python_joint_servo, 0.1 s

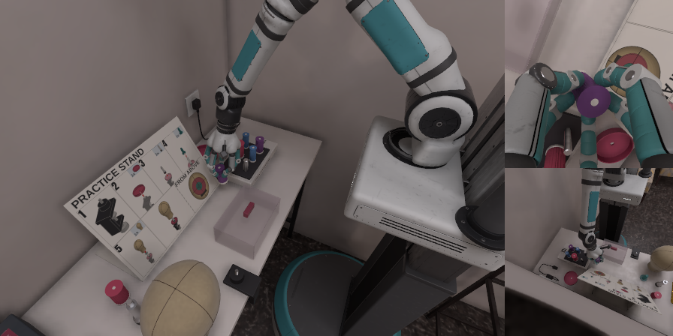R joints -2 42 110 31 29 0, 561 79 135, 4 25 -97, 90 -43 -7, 30, tips 0 -22 146, 22 -6 146, 13 19 146, -14 19 147, -23 -8 147. Torso joints 836. Base. Camera 204 607 772, 30 -65 -70, -90 -44 3
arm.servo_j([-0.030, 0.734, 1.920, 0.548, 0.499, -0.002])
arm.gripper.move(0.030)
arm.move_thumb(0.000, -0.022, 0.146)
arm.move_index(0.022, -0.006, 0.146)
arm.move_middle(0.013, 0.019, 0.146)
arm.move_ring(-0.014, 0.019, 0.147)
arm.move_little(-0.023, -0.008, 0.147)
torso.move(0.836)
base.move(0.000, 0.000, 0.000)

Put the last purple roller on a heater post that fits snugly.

arm.servo_j([-0.022, 0.705, 1.957, 0.541, 0.440, 0.142])
arm.gripper.move(0.015)
arm.move_thumb(0.000, -0.011, 0.141)
arm.move_index(0.008, -0.002, 0.140)
arm.move_middle(0.005, 0.008, 0.139)
arm.move_ring(-0.004, 0.006, 0.139)
arm.move_little(-0.008, -0.003, 0.139)
